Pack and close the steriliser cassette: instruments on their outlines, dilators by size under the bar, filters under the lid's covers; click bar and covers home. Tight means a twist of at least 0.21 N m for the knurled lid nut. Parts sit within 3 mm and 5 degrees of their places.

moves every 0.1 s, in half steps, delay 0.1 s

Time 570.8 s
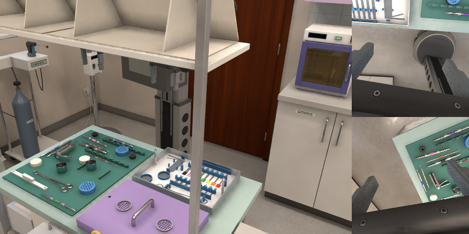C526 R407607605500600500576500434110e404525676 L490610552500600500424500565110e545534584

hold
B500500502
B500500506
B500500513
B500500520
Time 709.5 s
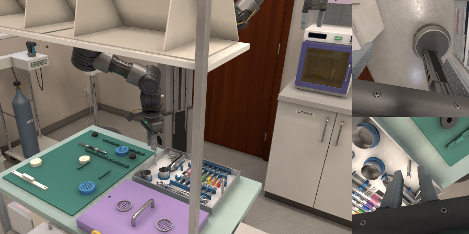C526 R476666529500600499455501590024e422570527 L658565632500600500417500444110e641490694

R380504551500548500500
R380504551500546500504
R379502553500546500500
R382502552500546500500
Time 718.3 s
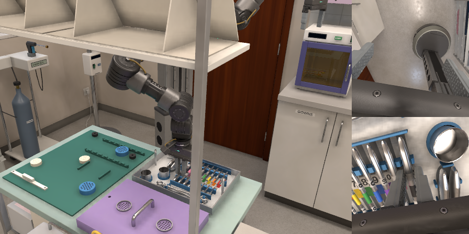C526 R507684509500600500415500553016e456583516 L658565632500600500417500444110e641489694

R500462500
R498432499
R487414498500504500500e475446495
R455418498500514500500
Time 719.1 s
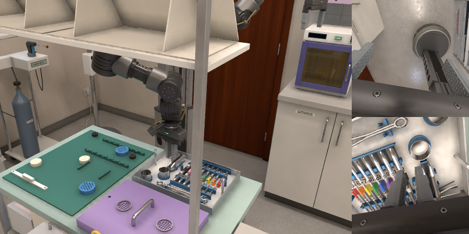C526 R495665508500600500423500564018e440572518 L658565632500600500417500444110e641490694

R372504492500540500500
R374502493500540500500
R374502493500540500503
R372502492500540500500
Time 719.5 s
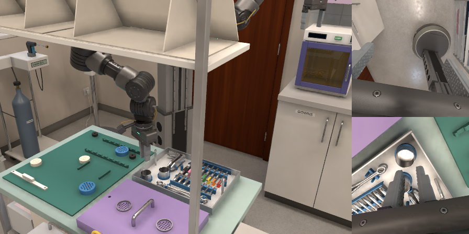C526 R470666506500600500442500582020e420570528 L657565632500600500417500444110e641490694

R373504490500538500500
R370504491502540501500
R371502489500540500503
R372502492500540500500
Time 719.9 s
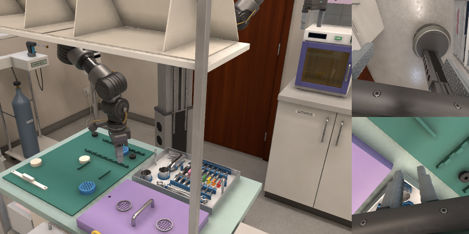C526 R446666505500600500465500594023e406567539 L658565632500600500417500444110e641490694

R372500492500540500500
R374502493499540502500
R375502491499538502503
R372502492499538502500
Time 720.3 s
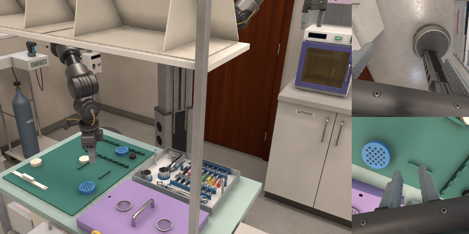C526 R422667503501600500491500600026e397565548 L658565632500600500417500444110e641490694

R371502489500540500500
R373502490500540500500
R372502492500540500503
R372502492499540502500
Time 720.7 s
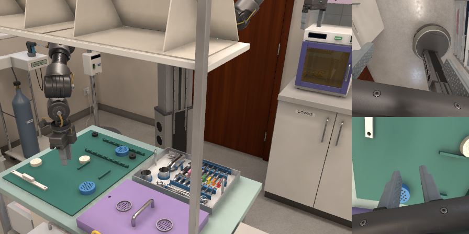C526 R398667502501600500517500599029e394563553 L658565632500600500417500444110e641490694

R375502491499538502500
R384502493499536502500
R395502493500532500500
R420502493500526500500
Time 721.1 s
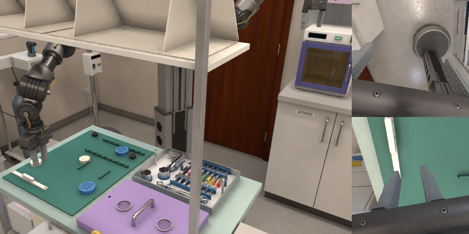C526 R374668500501600500541500591032e396566550 L658565632500600500417500444110e641490694

R446500494501518503500e525526474
R472500498e512510486
hold
hold
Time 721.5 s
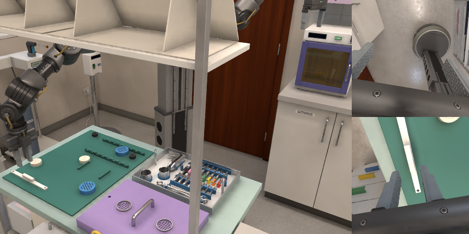C526 R362668499500600500553500585032e401571545 L657565632500600500417500444110e641490694

hold
hold
R499512497500500500492
R501526498
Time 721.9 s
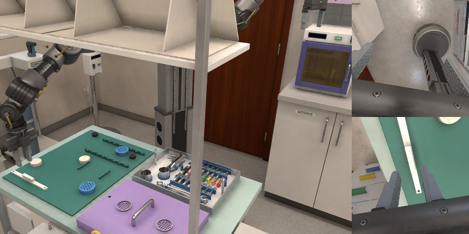C526 R362668500500600500553500585032e401571545 L658565632500600500417500444110e641490694

R502544501
R502554501
R500560500
R502560501
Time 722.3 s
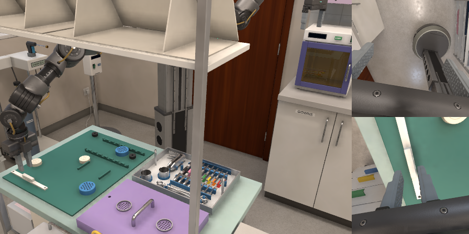C526 R362675499500600500553500585024e403575543 L658565632500600500417500444110e641490694

R500548500
R500534500
R500518500
hold
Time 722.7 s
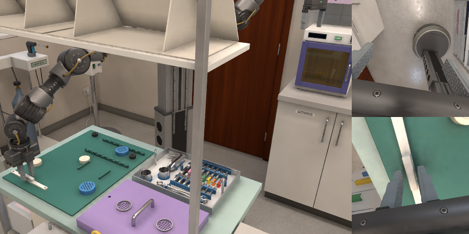C526 R362684499500600500553500585024e406584543 L658565632500600500417500444110e641490694

hold
R500498500498500499476
hold
hold
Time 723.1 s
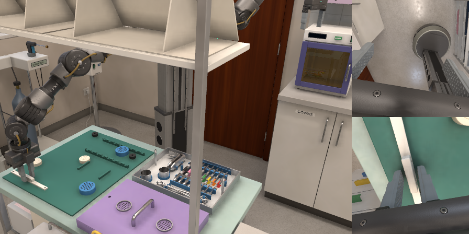C526 R363685500500600500553500585024e406585543 L658565632500600500417500444110e641490694

hold
hold
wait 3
R500484500
R500464500
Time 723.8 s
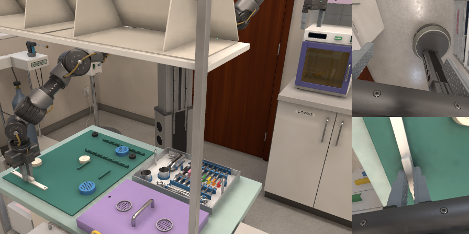C526 R362685500500600500553500585011e406584543 L658565632500600500417500444110e641490694

R498434499
R504414501
R527406504
R557412505
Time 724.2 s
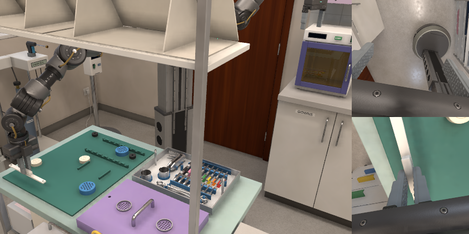C526 R362675499500600499553501585011e402575544 L657565632500600500417500444110e641490694

R591442509503500499500
R612470509
R624492507
R626498504
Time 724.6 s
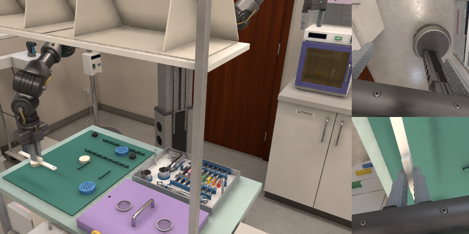C526 R377663501500600500553500585011e394564552 L658565632500600500417500444110e641490694

R629500504
R626500507
R625500509
R625500506
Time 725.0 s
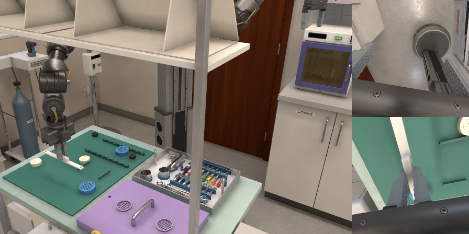C526 R400663501499600500553500585011e393563554 L658565632500600500417500444110e641490694

R626500507
R626500507
R626500507
R624500507
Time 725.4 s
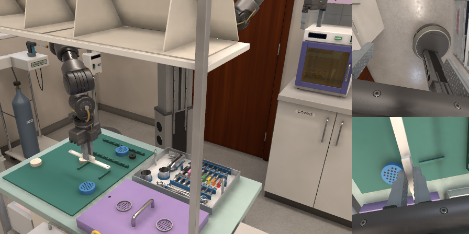C526 R424663502500600500553500585011e397564548 L658565632500600500417500444110e641490694

R625500506e550506445
R624500507e557504442
R625498506e565504441
R626500507e574510439
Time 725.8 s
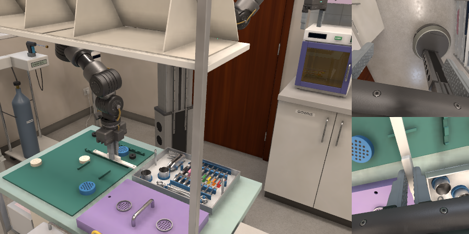C526 R447663503500600500553500585011e407566538 L657565632500600500417500444110e641489694

R626498507e580510441
R625500509e586510442
R624500507499500497500e591508446
R625500506
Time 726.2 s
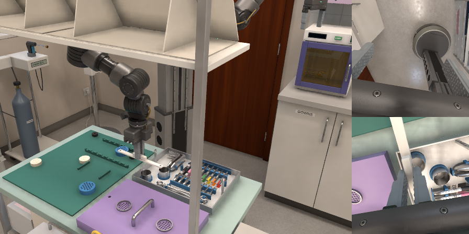C526 R471663505500600500553500585011e421568527 L658565632500600500417500444110e641489694

R625498506
R626498507
R624500507
R625500509
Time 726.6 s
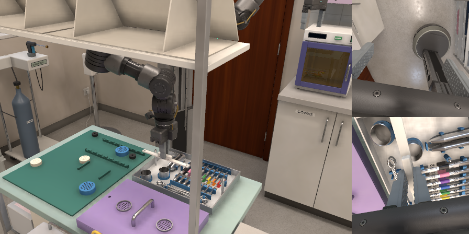C526 R495663506501600500553500585011e440570518 L658565632500600500417500444110e641490694

R625500506
R619506507e619496482
R602526507e612498489
R575544503
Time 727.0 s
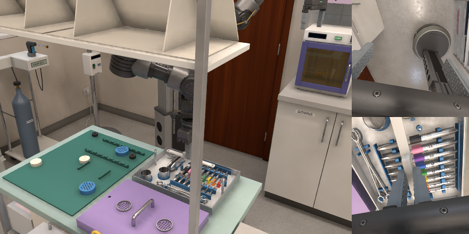C526 R518663507501600500553499585011e462571513 L658565632500600500417500444110e641490694

R542550502
R516544501
R502528501
R498516499
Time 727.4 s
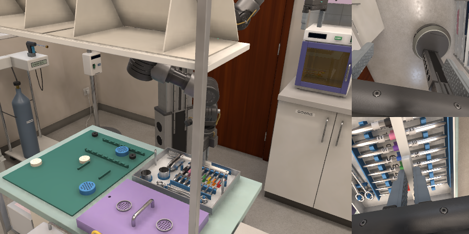C526 R529672507501600500553500585011e474575513 L658565632500600500417500444110e641490694

hold
R500504500
hold
hold
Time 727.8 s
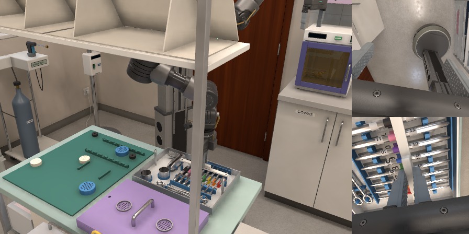C526 R529674507501600500553500585011e475576513 L658565632500600500417500444110e641490694

hold
hold
R500508500
R500518500
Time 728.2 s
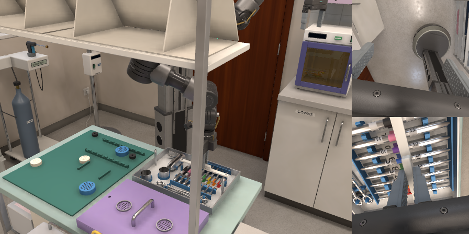C526 R529674507501600500553500585011e475576513 L658565632500600500417500444110e641490694

R500524500
R500520500
R500516500
R499512502
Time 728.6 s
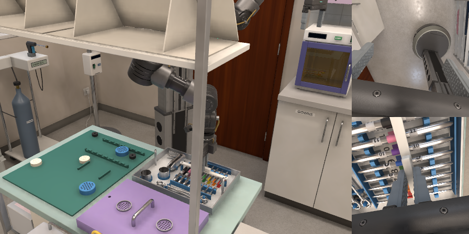C526 R529678507501600500553500585011e475579513 L658565632500600500417500444110e641490694

hold
R500502500
hold
hold
R500504500
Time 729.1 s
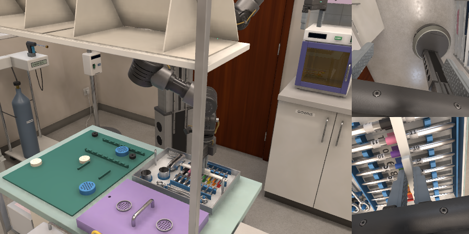C526 R528679507501600500553500585011e476580514 L658565632500600500417500444110e641490694

R500510500
R500514500
R500518500
R500522500
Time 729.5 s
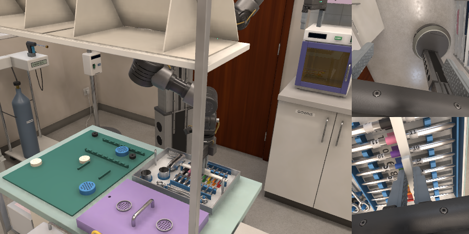C526 R529679507500600500553500585011e476580514 L658565632500600500417500444110e641490694

R500526500
hold
hold
R498518499
R498510499
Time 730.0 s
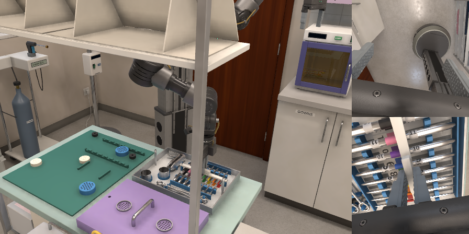C526 R529680507501600499553500585011e476580514 L657565633500600500417500444110e641490694

R498502499
R499496497
R501494498
hold
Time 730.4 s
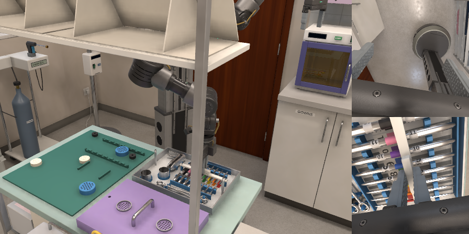C526 R529680507501600500553500585011e476580514 L658565632500600500417500444110e641490694

hold
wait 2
R501496498
R501498498500500500510
R501498498500500500507
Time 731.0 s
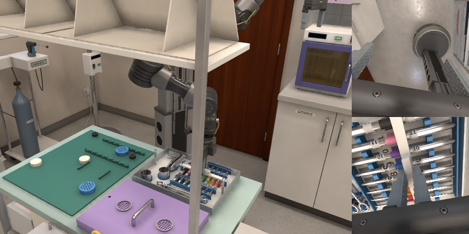C526 R529680507501600500553500585011e476580514 L658565632500600500417500444110e641490694

R500500500
hold
hold
hold
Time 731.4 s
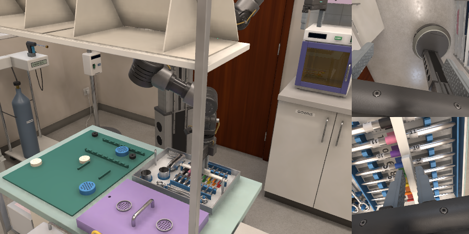C526 R529680507501600500553500585018e476580514 L658565632500600500417500444110e641490694

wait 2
R500484500e499484497
R498466499
R494438491500494500500
R483424483500486500503
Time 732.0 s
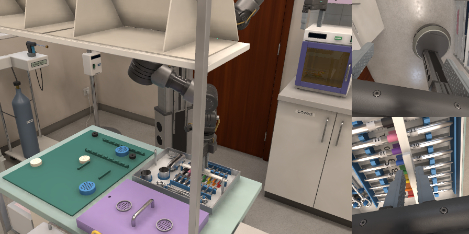C526 R529676507501600500553500585018e475578513 L658565632500600500417500444110e641490694

R465422459500470500500
R444436437500454500505
R430452418502440501500
R425460412500436500500e455458498
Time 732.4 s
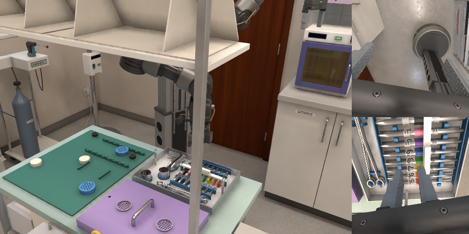C526 R521662499501600500533500594023e468569512 L658565632500600500417500444110e641490694

R423466411499434502500e464458502
R423468411499434502504e473462501
R425468412499432502500
R425468412500434500503
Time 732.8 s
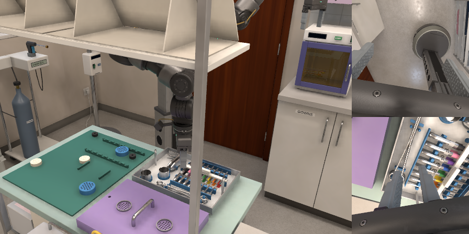C526 R506656482500600500490500600027e461561512 L658565632500600500417500444110e641490694

R423466411500432500500
R423466408499432502500
R424468409499432502500
R428470411499434502504
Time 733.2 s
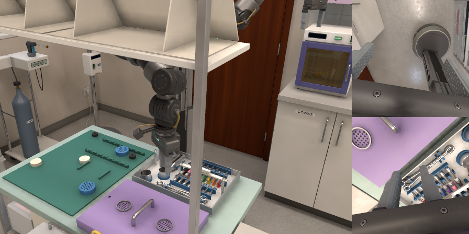C526 R492649465500600501449500586030e460557513 L657565632500600500417500444110e641490694

R432472419499440502500e562518494
R439474429497446501500e571536496
R454480447498458499500e566540499
R470486462498472499500
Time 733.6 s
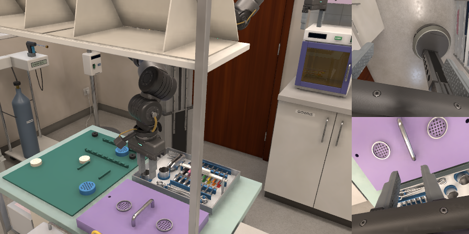C526 R479644450500600500421500561034e471559512 L658565632500600500417500444110e641490694

R485492480499484502500
hold
R498500499
hold
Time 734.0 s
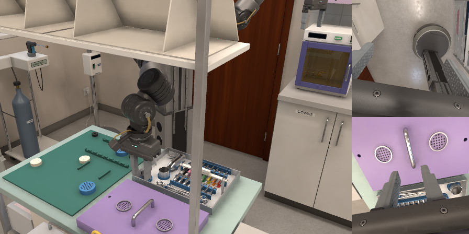C526 R476643447500600500415500553034e477563512 L658565632500600500417500444110e641489694

hold
R500504500 L500504500
R500516500e502518501 L500516500e498516499
R500534500e502536501 L500534500e498534499
R500550500e502552501 L500550500e500550500
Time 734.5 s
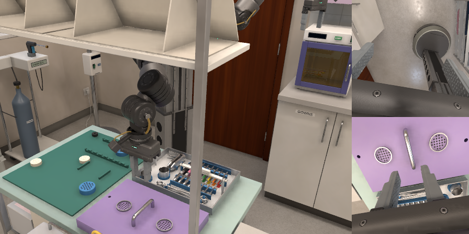C526 R476645447500600500415500553034e477564512 L658567632500600500417500444110e641490694

R501560498e500558500 L500558500e504554501
R500558500e500556500 L500558500e504554501
R500552500e500552500 L500552500e502550501
R500546500e500548500 L500546500e500548500
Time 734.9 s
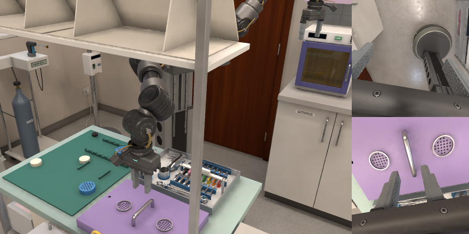C526 R477655447500600500415500553034e478574512 L658578632500600500417500444110e642500694

R499546502e500548500 L499546502e500546500
R499540502e500542500 L499540502e496542499
R500524500e498528499 L500526500e493532500
hold
